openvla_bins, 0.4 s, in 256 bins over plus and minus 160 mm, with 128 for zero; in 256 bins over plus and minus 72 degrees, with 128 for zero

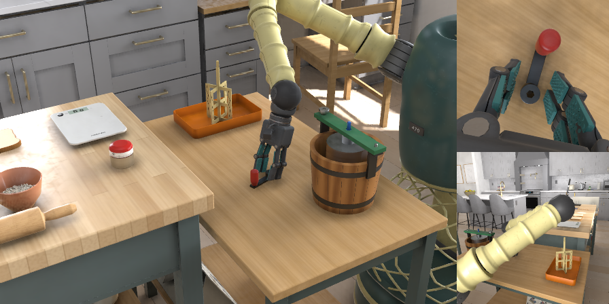R 116 54 1849, -21 93 29, -70 -35 63, 46. Camera 1010, -2 -86 -50

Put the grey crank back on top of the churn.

128 130 129 128 128 128 105
